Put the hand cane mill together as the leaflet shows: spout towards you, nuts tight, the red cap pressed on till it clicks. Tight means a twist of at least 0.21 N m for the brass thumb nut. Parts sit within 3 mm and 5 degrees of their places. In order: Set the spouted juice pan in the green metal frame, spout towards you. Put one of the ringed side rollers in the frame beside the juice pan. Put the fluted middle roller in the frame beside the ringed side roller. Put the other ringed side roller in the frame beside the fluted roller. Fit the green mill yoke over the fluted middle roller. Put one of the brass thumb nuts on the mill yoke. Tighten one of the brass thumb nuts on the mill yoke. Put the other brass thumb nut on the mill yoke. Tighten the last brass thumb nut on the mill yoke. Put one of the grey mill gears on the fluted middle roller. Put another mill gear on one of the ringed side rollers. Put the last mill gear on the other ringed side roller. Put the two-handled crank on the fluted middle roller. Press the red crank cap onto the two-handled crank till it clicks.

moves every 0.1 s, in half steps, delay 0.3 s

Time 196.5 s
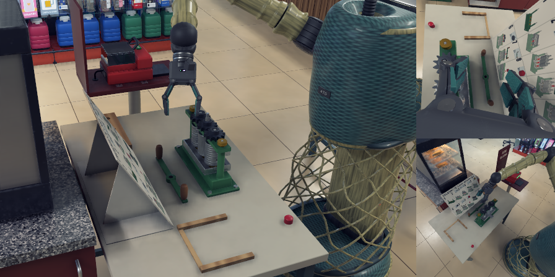C531 R489690594504581441400500493079e493621745

R487586482500484500500
R490578482500492500500
R494558487
R498536491
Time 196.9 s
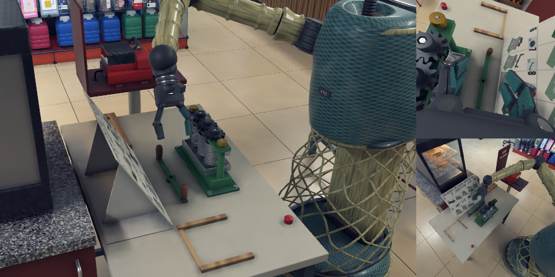C531 R484706588521582446407500465079e485639736

R499514499499500501500
R500504500
hold
hold
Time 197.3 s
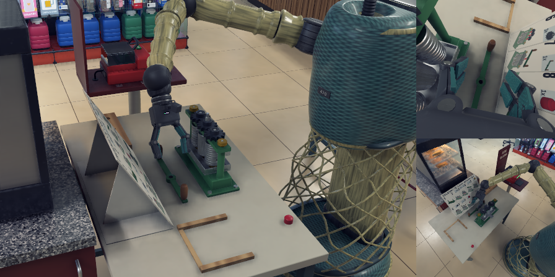C531 R482719585523582447408501461079e483647731

R502516496500500500492
R502534493500500500479
R502554493
R503564492500502500495
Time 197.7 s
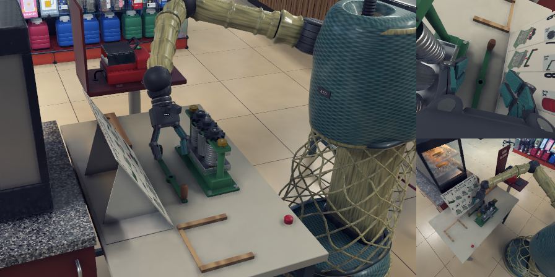C531 R482720585523582447408500461079e483647731

R503560495
R500546497
R500532500
R501520501
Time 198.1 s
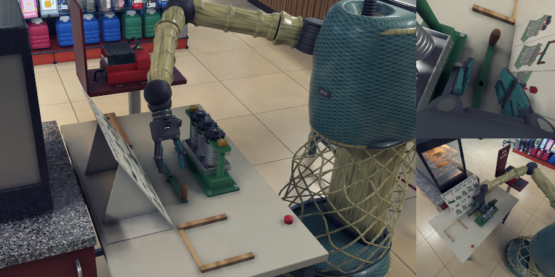C531 R483732583523582447408500461056e482652728

hold
R501502499
hold
R500500500500500500463
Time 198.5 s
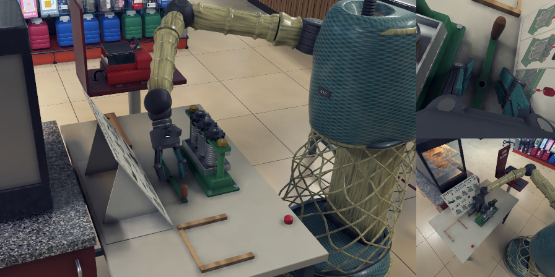C531 R483739583522582447408500461056e482656727

hold
hold
hold
hold
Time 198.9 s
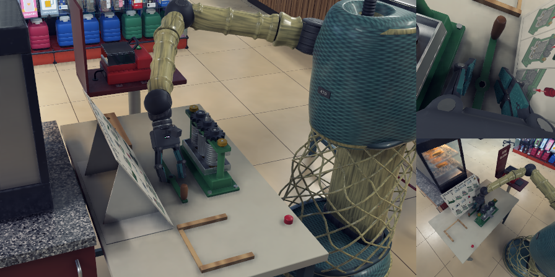C531 R483739583522582447408500462042e482656727

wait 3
R501494499
R501488499
R501476499
R501466501
R505450506
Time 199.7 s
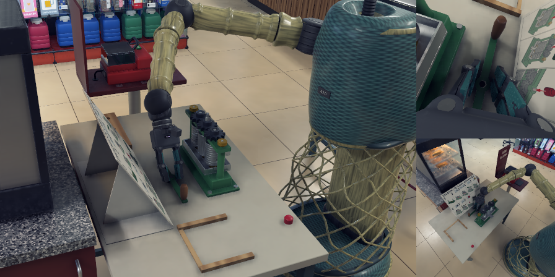C531 R483738583522582447408500462033e482656727

R511436509
R519420512
R526408514
R529404517
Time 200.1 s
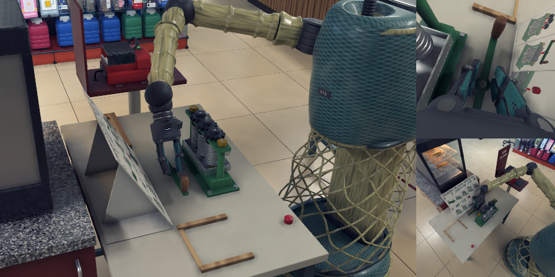C531 R483730584522582447408500462033e482653729

R527406518e514446525
R527406518
R527408518
R530412519
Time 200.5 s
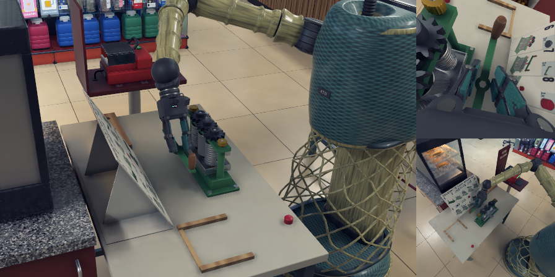C531 R489711587522582447408500462033e484643734

R533418522
R534426523
R538434525
R541446528
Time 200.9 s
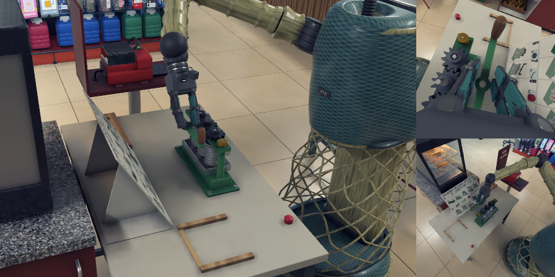C531 R495692591522582447408500462033e487633740

R545462529
R542492529
R538520525
R525532515
